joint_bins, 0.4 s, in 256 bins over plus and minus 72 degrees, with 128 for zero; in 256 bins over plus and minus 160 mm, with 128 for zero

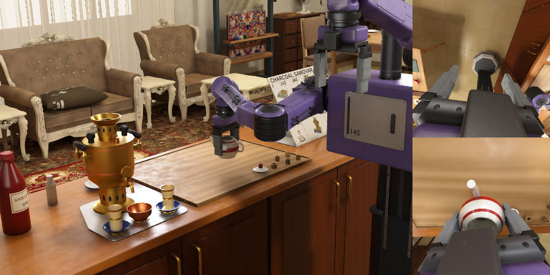R joints 84 -15 -94 133 133 -119 3, 226 -508 1037, 0 0 -100, -99 -15 0, 86. L joints 139 -3 20 23 58 -159 81, 560 170 1409, 0 0 -100, 0 -100 0, 94. Torso joints 825. Base. Camera 1624 877 1684, -65 -70 -29, -72 69 -3

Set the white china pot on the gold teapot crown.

134 133 117 116 124 117 114 219 128 128 128 128 128 128 128 255 128 128 128 128
